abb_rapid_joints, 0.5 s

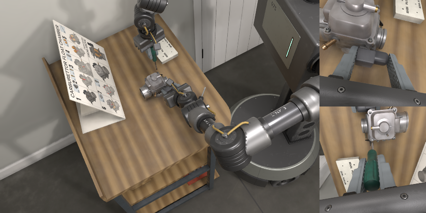R joints 123 16 -126 95 -61 29 -125, 554 -171 983, 0 0 -100, 93 37 0, 18. L joints 85 17 -118 100 -6 -10 -94, 523 -86 834, 19 -79 -58, -97 -24 0, 50. Torso joints 672. Base. Camera 623 654 1989, -3 -50 -86, -96 26 -12
T_ROB_R: MoveAbsJ [122.7,16.2,-126.0,95.3,-61.4,28.9,-125.3], vmax, fine, tool0;
T_ROB_R: g_MoveTo 17.9;
T_ROB_L: MoveAbsJ [85.4,16.7,-118.5,99.6,-5.5,-9.6,-94.2], vmax, fine, tool0;
T_ROB_L: g_MoveTo 50.3;
Set_torso [671.6];
Set_base [0.0,0.0,0.0];

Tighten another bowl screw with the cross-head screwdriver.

T_ROB_R: MoveAbsJ [123.3,16.1,-125.8,95.0,-61.8,29.7,-125.7], vmax, fine, tool0;
T_ROB_R: g_MoveTo 8.0;
T_ROB_L: MoveAbsJ [85.4,16.6,-118.5,99.6,-5.5,-9.9,-94.4], vmax, fine, tool0;
T_ROB_L: g_MoveTo 40.9;
